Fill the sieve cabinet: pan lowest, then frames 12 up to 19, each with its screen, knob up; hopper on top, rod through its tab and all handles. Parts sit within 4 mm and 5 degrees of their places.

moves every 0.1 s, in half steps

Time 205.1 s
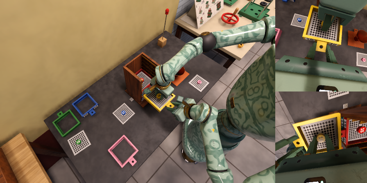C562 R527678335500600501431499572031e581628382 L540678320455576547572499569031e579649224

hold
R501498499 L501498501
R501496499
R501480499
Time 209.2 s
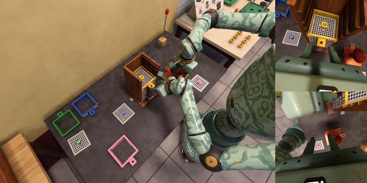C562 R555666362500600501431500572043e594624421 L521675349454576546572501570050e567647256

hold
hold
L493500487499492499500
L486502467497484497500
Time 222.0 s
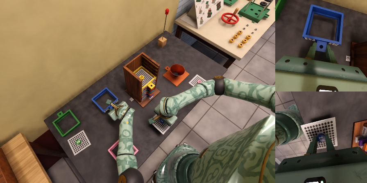C562 R535701308500600500431500572027e600654337 L461710332454577545570500571031e495652236

B477471500
B482476500
B487483500
B493491500
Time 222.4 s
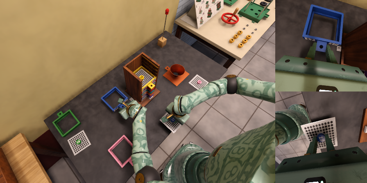C562 R547701309500600500431500572027e614654339 L473710333454577545570500571031e508652238

hold
hold
hold
hold
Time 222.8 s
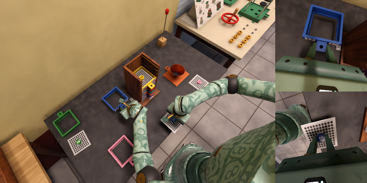C562 R549701309500600500431500572027e614654339 L474710333455577545570500571031e509652238

hold
hold
R499496501 L502498496
R493484510497500500500 L512488483499500499500
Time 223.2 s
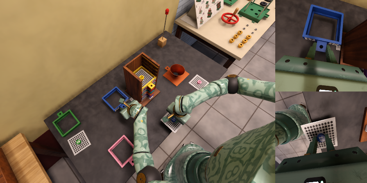C562 R549701309500600500431500572027e614654339 L475710333455577545570500571031e509652238

R485466519 L527476467497498497500
R472446532494500500500 L543462446499498496500
R465430541492500500500 L553454431497498494500
R460422548490500501500 L565448426496498493500e484510436
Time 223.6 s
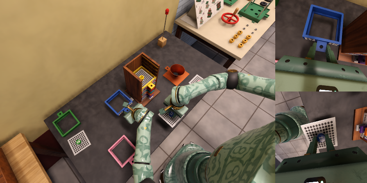C562 R543690316500600495431504572027e610647343 L483703322456579543570499572031e506655226

R459420550490500501500 L572446430496498496500e489506444
R459418550492498500500 L577446436496500496500
R460418548493498501500 L581446443
R460422548491500503500 L586446452499502499500
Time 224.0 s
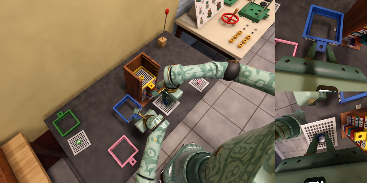C562 R536675325501599489430508571027e604634346 L497693310459581542570499572031e505657216

R463426545490500501500e467450500 L592446463500504500500e518518499
R471440536493500501500 L595446479e528522521
R479460525 L598448493501504501500e542528542
R490478512 L600450513503504503500e559532563
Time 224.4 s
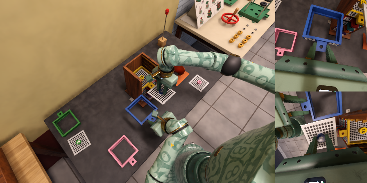C562 R528661334500599483430512571027e598625346 L516681304459581543571499570031e511662219

R498492504500500500500 L596454536504502504500e574528579
L586460559503500506500e576516590
L571468570503498506500e568500590
L550476562504498504500
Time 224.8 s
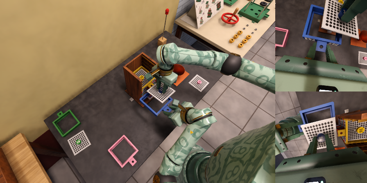C562 R528660335500599483430512571027e598624346 L535673313457578545572500569031e526666237

L532484546
L516492523503500500500
L504496507501500501500
hold
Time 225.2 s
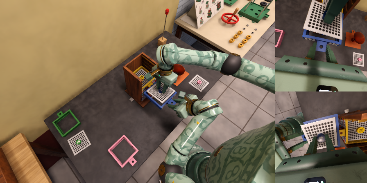C562 R528660335500599483430512571027e598624346 L540670321455577546571500570031e530664244

hold
L501500499
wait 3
R499500501
R498504504499500499500
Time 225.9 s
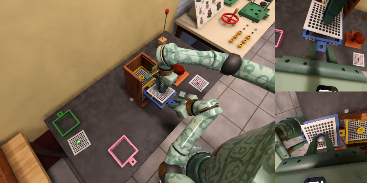C562 R527660335500599483430512571027e598624346 L541670321455577546572500570031e530664244

R500512503
R500520500
R500524500
R500522503503502500500
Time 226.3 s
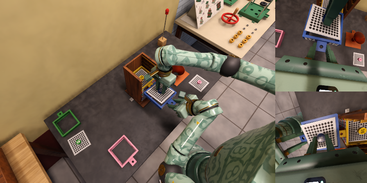C562 R527664336501598482430513571027e597626345 L541670321455577546572500570031e530664244

R500520500511502500500
R500518497520500501500
R502516496523500501500
R502514496521500499500
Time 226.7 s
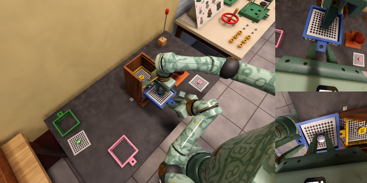C562 R527667336500600492431506572027e598629344 L540670321455577546571500570031e530664244

R501510499513500499500
R501504499504498499516
hold
R500498500500500500500
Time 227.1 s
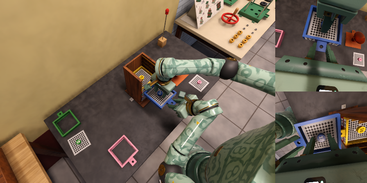C562 R527669335501600500430501572043e597629344 L541670321455577546572500570031e530664244

hold
R500494500
R501480499
R501466499
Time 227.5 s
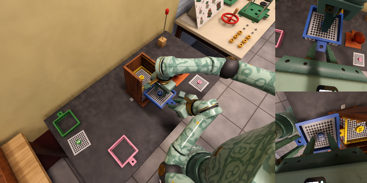C562 R527667335501600500431500572043e597628344 L540670321455577546572500570031e530664244

R501458499
R501460499
R500474500
hold
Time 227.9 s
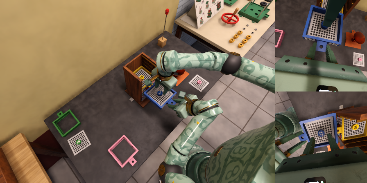C562 R527660335501600500431500572043e596623346 L541670321455577546572500570031e530664244

hold
hold
R518498513 L501508518501500501500
R536496532 L502520537503500503500
R556494554e553506539 L500520541
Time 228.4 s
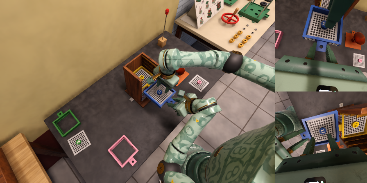C562 R531660339501600500431500572043e600622349 L540672325454576546571501570031e529662246

R570492569e568506543 L502516534503502503500
R578490575e576502546 L498508524
R581492575500500500506e579500541 L492502518
R581500572e581506534 L490500515
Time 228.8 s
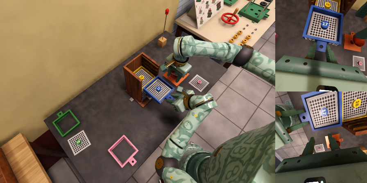C562 R544658352500600500431500572045e616624358 L540675330454575547572501570031e527658249

R580510568e578512525 L488496514
R579538552e579532514 L487498512
R577560538e576546502 L485498514
R575574531e575554493 L484498515
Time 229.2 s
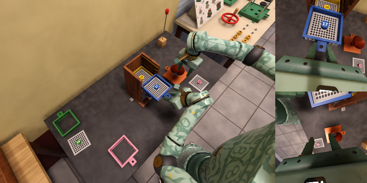C562 R563666366500600500431500572049e633630361 L537675334454576547572501570031e525656250

R574576529e575552487 L482498516
R575578528e574548483 L477498522
R574576526e571544480 L469498529
R573576528500500500500 L458498542
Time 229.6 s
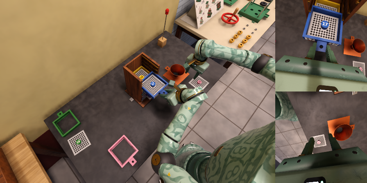C562 R577680371500600500431500572049e649640358 L532675338454576546572501570031e522652252

R574576529 L443498556
R574576529 L439498563e485452531
R573576528 L441498560501500501510
R573574528 L452498548
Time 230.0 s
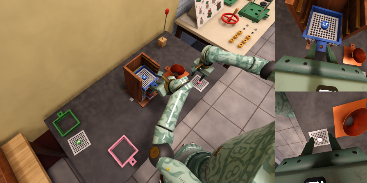C562 R595699379500600500430500572049e662646352 L519675352454576546571501570041e520643259

R570570528 L465498533501502501509
R555556520 L482498516
R538538514
R518520508500498500500
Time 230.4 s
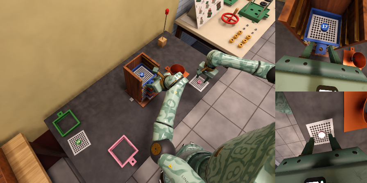C562 R607711383500600500430500572049e670648349 L516675355454576546572501570050e520641261

L491500503500500500500
R499500501 L503486492
L515474475500500500500
L523474443497500494500
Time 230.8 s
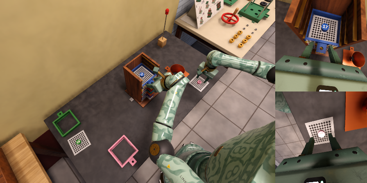C562 R607712384500600500430500571049e670648349 L516673354454576546571501570050e520641260

L517480413492498488500e470530454
L499500397488498484500e462534437
L482520390488498481504e461536424
L473532389488496481500e460536414
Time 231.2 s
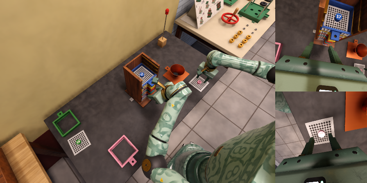C562 R607712384500600500430500571049e670648349 L517671333462583541571498570054e512649247

L471534390491496484500e462530410
L470536391493498487500
L468540393495498489500
L468542396
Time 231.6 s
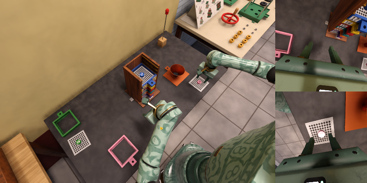C562 R607712384500600500430500571049e670648349 L512678314469588537570494571054e505654226

L465544398499498496500
L466546400501500499500
L466548400504500502500
L466548403504500504500
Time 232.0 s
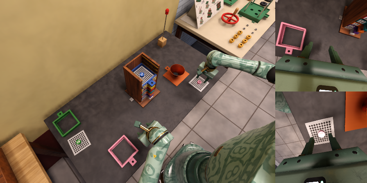C562 R607712384500600500430500571049e670648349 L503689290471588538569492572054e501655200

L468550404505500509500
L469552406505502511500
L472554406505502514500
L475556409508502517500
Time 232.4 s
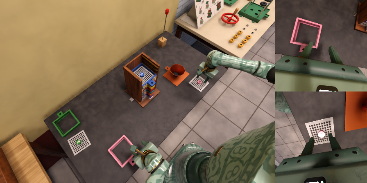C562 R607712384500600500430500571049e670648349 L497700270465584541570494571054e503648176

L477554414508502520500
L484544430505502517500
L490530452502502511500
L495516477503502506500
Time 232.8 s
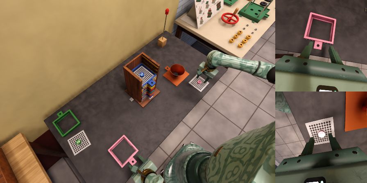C562 R607712384500600500430500571049e670648349 L493710255456577545571500570054e506641163

hold
L499500499
hold
R500502500
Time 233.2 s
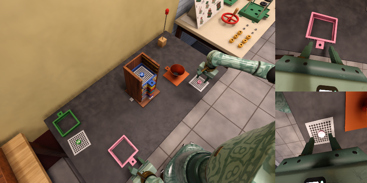C562 R607712384500600500430500571049e670648349 L492711254455577546572500570054e506641162

R501512501
R501524501
R503534503
R503538500 L501500501
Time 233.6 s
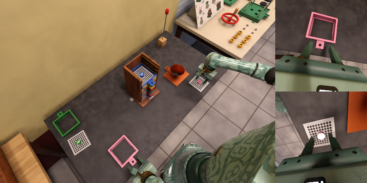C562 R608717384500600500430500571049e669650348 L492711254455577546571500570054e506641162

R503532500501502501500 L496512504
R500522500 L490524510500498500500
R500510500 L488536511
R500502500500500500465 L491542511e505524520
